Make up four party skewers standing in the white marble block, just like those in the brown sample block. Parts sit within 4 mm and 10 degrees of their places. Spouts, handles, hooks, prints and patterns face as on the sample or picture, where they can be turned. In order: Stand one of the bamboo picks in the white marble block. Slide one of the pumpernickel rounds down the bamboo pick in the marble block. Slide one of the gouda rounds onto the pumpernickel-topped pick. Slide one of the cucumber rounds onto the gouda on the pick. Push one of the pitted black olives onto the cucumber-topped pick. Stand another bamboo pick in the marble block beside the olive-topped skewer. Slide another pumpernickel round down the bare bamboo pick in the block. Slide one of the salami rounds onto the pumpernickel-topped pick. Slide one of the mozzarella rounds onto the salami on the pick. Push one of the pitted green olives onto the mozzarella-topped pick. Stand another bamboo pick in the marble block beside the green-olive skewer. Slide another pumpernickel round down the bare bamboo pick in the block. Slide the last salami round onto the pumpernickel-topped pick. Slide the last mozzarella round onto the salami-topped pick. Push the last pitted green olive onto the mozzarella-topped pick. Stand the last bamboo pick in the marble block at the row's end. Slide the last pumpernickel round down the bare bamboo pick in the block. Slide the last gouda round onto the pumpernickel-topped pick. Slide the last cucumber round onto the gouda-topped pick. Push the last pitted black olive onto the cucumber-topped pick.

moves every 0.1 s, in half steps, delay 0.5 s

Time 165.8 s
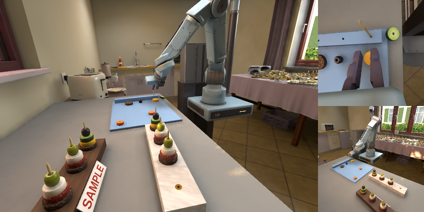C519 R493546470474574562593501538015e562449439

R496516512
R489530522
R487534526
R491530524
R494518514
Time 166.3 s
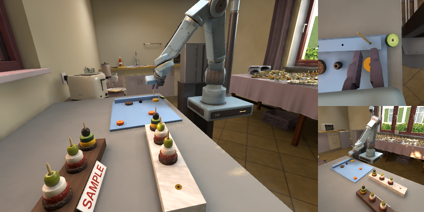C519 R493546472473573562593501538015e561448440

R494508504
hold
hold
R500500502500500500484
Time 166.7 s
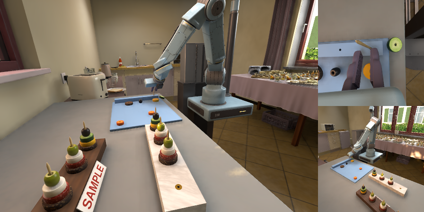C519 R491551476473573563592501538015e557452437

hold
R500500500
hold
hold
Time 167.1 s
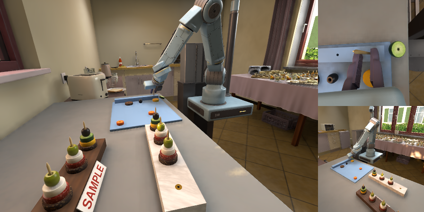C519 R489554478473573563592501538015e554453436

hold
hold
hold
R500484502
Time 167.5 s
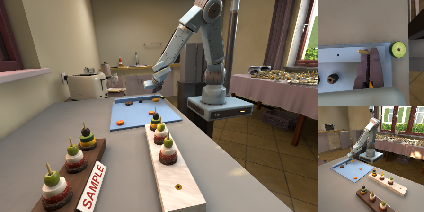C519 R489554478473573563592501538002e554453436

R500468500
R500458496
R503458484
R507466454500496500500
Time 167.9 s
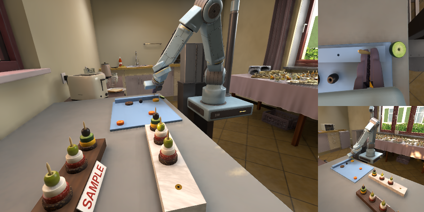C519 R489554478473573563592501538002e554453436

R512478424502492500500
R515490406502486500500
R515496402500478500500
R515498404500472500500
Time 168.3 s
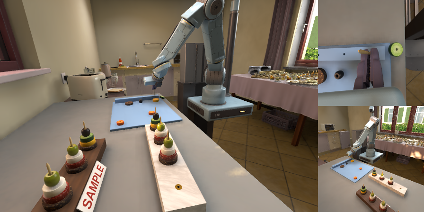C519 R490547477473573562593501538002e557450440

R517500404500470500500
R517502406500468498500
R515502406500468500500
R515502406498468500500
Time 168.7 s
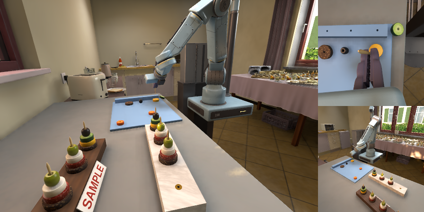C519 R492542460468573560589501546002e565447440

R515502406498468500500
R515502408500468500500e525510479
R515502404500468500500e523512477
R515502406500468500500
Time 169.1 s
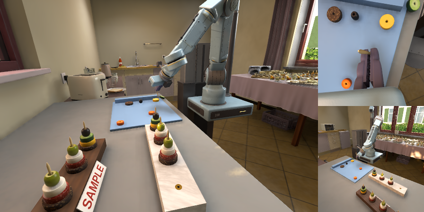C519 R496542439455573552576500565002e572448437

R515502408500468500500
R515502408500468500500
R515502406498468500500
R515502406498468500500
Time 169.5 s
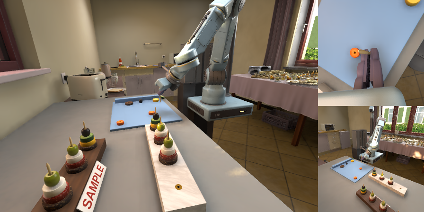C519 R499543418444573539558501582002e577449433

R517502406500468500500
R517502406500468500500
R515500408500468500500
R515502408500468500500
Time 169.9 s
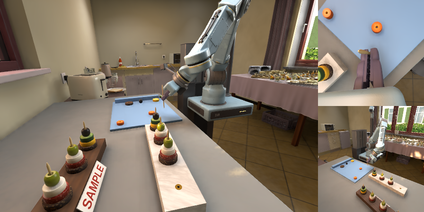C519 R503543398436573525536500593002e580452428

R517502404498468500500
R517502404498468500500
R515502406500468500500
R515502408500468500500
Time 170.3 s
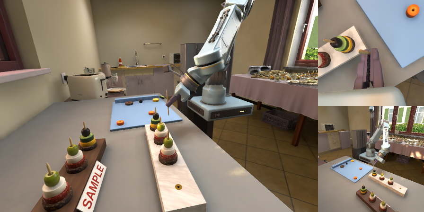C519 R507544377432573509513500599002e581455424

R517500406500468500500
R515502406500468500500
R513502406498468500500
R511502402498470500500
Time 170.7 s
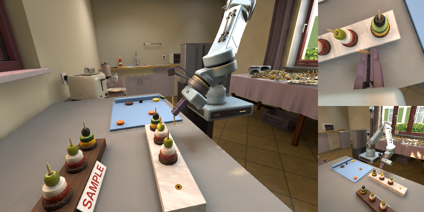C519 R510544356432573492489500599002e580460419

R507500400500472500500
R499502402500480500500
R493502408498486500500
R486502432
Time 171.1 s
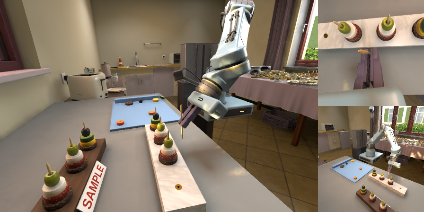C519 R514545336436573477465499594002e577466413

R481500461
R489498484
hold
hold
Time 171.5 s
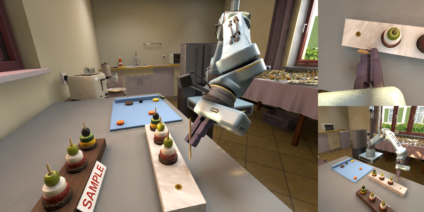C519 R515545314441573466449499586002e570477406

R498500500
hold
R498502498
R490504492498498504500
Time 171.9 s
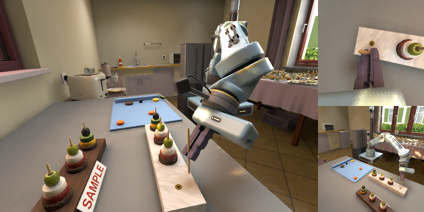C519 R513545306442573464447500585002e565487401

R478506485496498510500
R474510485496500508500
R480510485
R488512494
R496514498
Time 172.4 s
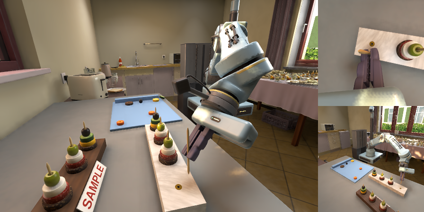C519 R512545306442573464447500585002e565488401

R500514500
R502514500
R502508500
hold
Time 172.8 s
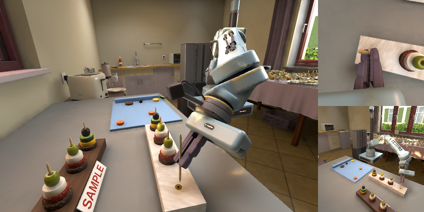C519 R508547303439569462447499585002e564493399

hold
R500512500
R500522500
R500524500
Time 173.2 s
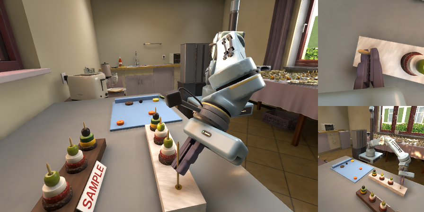C519 R507550303439569462447499585002e563495398

R500516500500500500512
R500508500
hold
hold
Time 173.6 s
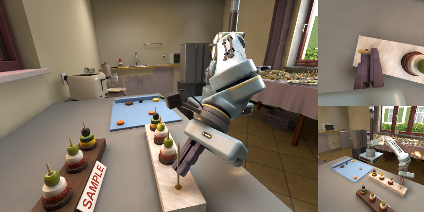C519 R507551303439569462447499585002e563495398

hold
hold
R508490508
R515474517
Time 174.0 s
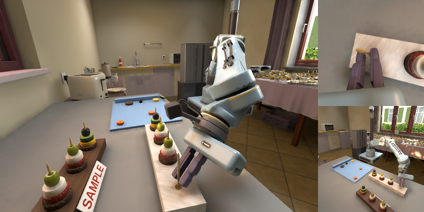C519 R507555303439569462447499585016e564497397

R527448525500502500500
R535430531500504500536
R541416535500508500500
R535418541500514500500
R518434561500520500500
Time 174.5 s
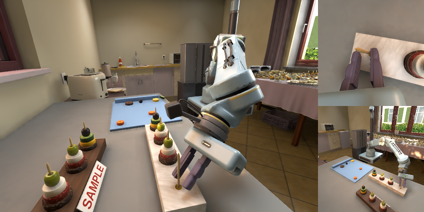C519 R508555304439569462447499585018e564495398

R501450580500524500500
R485468592500528500500
R477484591502530500500
R469494595502530500500
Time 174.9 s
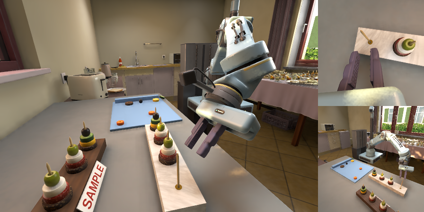C519 R515540310438569464450500586025e571481403

R465500595500530502500
R463506593500530502500
R463508591502528500500
R461508593500530500500
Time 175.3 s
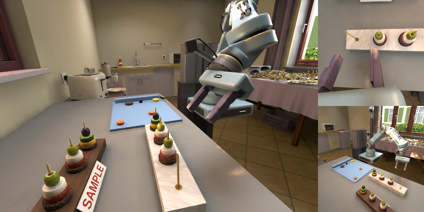C519 R516528326432569474465501594054e577467412

R463508591500530500500
R465510589502528500500
R463510591502528500500
R461508593500530502500
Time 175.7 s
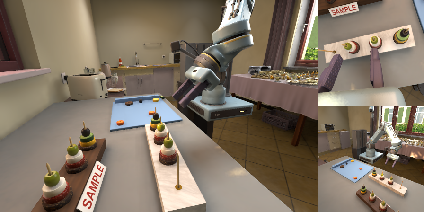C519 R509528347428568490487500599054e579460419

R463508591500530502500
R463508591500528500500
R463508591500528500500
R463508593502530500500
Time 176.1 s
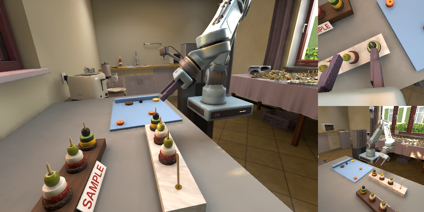C519 R501530367427568506509500600054e578456424

R465508591502530500500
R463510591500528500500
R463512589500528500500
R463514589502528500500
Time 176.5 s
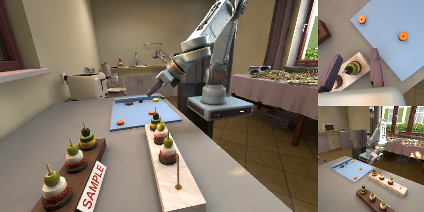C519 R492531387430568522530501595054e576453427

R461518589502528502500
R459524587500530502500
R459530585500528500500
R459536581500526500500
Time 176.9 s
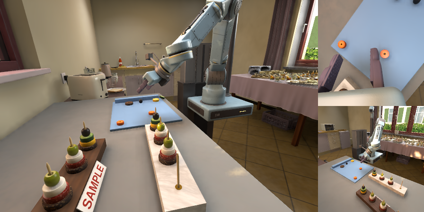C519 R484533407436568537550501586054e571453429

R459542579500522500500
R458548573500516500500
R462552567500510500500
R470542547500506500500
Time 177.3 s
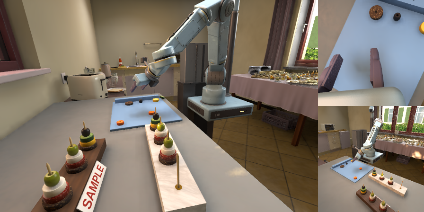C519 R475537427445567550568501573054e563455429

R481528527
R492514512
hold
hold
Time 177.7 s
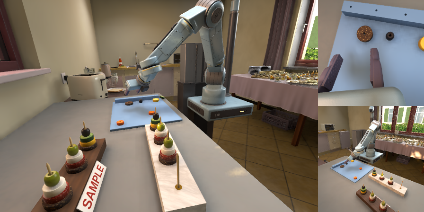C519 R466546445455567559579501561054e551460428

hold
R494516508500494500500
R487532518500488500500
R483538521500488500500
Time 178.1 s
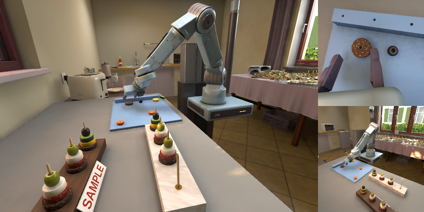C519 R462553452456567560581501558054e545465427

R485532516500490500500
R488520508
R490510502500498500500
R494504498
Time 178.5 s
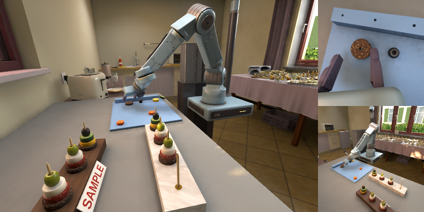C519 R461556453454567558579501561054e544465427

hold
hold
hold
R500500500500500500492
